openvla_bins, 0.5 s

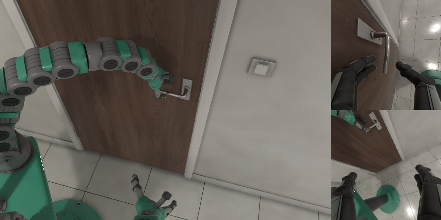R -37 260 948, 5 -21 98, 78 62 9, 126, tips 0 -75 146, 12 74 147, -12 74 147. L 1 -92 1302, 34 33 88, -25 93 -26, 43, tips 0 31 146, 12 -30 147, -12 -30 147. Camera 2098, 2 -56 -83

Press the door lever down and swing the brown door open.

128 128 128 128 128 128 255 128 128 128 128 128 128 128 128 128 145 151 177 128 128 128 48 128 121 128 128 135 128 128 135 128
